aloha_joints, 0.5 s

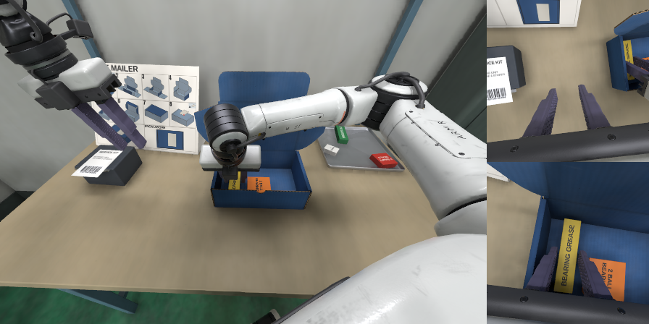R joints 94 36 -94 117 -111 95 107, 475 -163 35, 37 -19 -91, -45 -89 0, 39. L joints 101 20 -76 69 -81 97 -155, 552 60 183, 8 -23 -97, -47 -86 17, 40. Torso joints 222. Base. Head -25 42. Camera 146 -36 417, 67 -32 -67, -43 -90 0
[1.768, 0.345, -1.330, 1.210, -1.414, 1.691, -2.709, 0.31, 1.645, 0.627, -1.638, 2.046, -1.941, 1.657, 1.872, 0.31, 0.222, 0.000, 0.000, 0.000, -0.442, 0.735]

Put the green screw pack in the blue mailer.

[1.766, 0.345, -1.331, 1.212, -1.415, 1.689, -2.708, 0.31, 1.816, 0.813, -1.505, 2.162, -1.721, 1.779, 1.767, 0.44, 0.223, 0.000, 0.000, 0.000, -0.440, 0.735]
